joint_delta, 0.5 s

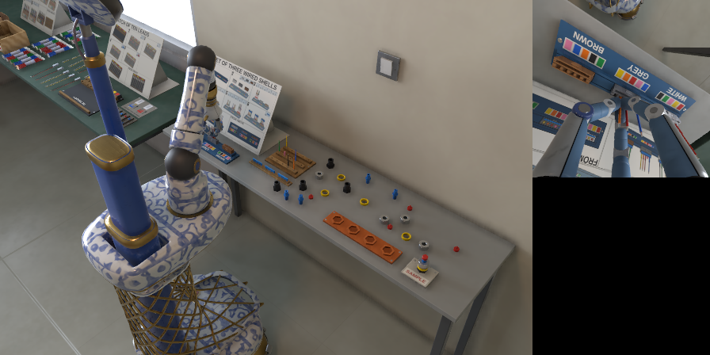R joints -25 40 20 101 -19 42 -35, 427 305 845, 0 0 -100, 1 100 0, 0, tips 0 -8 146, 5 3 146, -7 3 146. Torso joints 516. Base. Camera -623 -1099 2099, 52 55 -66, 70 -72 -4

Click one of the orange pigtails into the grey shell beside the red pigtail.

R499504499500499499501500t500500500i500500500m500500501 T499
